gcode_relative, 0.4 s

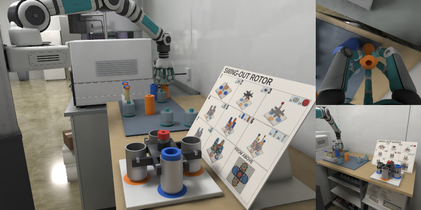R 755 141 102, 0 0 -100, 57 -82 0, 40, tips 0 -27 146, 27 -9 146, 17 24 146, -16 23 146, -26 -9 146. Base. Camera -87 -1059 376, 53 80 -27, 83 -56 -3

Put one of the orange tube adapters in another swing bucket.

G91 G1 X0.3 Y0.5 Z10.9 A0.0 B0.0 C0.0 S25.3
